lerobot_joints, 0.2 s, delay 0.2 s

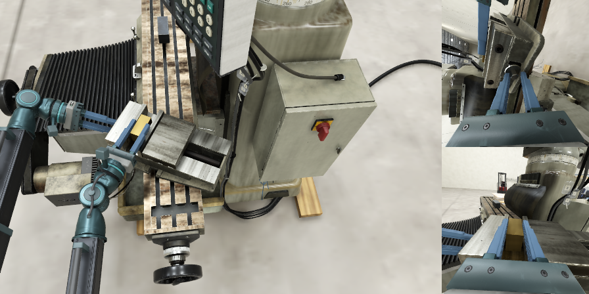R joints -42 183 213 -84 -24 -95, 870 437 103, 95 30 -4, 31 -95 1, 32. L joints 40 232 235 70 -96 20, 843 537 32, 51 -79 -34, -48 6 -87, 23. Torso joints 726. Camera 584 -29 898, 41 27 -87, 61 -79 5
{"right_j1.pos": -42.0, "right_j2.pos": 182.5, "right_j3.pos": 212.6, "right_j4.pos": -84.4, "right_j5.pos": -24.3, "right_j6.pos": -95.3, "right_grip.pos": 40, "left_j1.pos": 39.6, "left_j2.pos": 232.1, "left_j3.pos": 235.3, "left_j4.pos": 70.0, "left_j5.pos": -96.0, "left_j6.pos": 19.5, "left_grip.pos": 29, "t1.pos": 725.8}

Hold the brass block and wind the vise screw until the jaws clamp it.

{"right_j1.pos": -42.0, "right_j2.pos": 182.4, "right_j3.pos": 212.4, "right_j4.pos": -84.9, "right_j5.pos": -24.4, "right_j6.pos": -94.8, "right_grip.pos": 0, "left_j1.pos": 39.7, "left_j2.pos": 231.9, "left_j3.pos": 235.1, "left_j4.pos": 69.6, "left_j5.pos": -96.1, "left_j6.pos": 63.7, "left_grip.pos": 29, "t1.pos": 726.0}
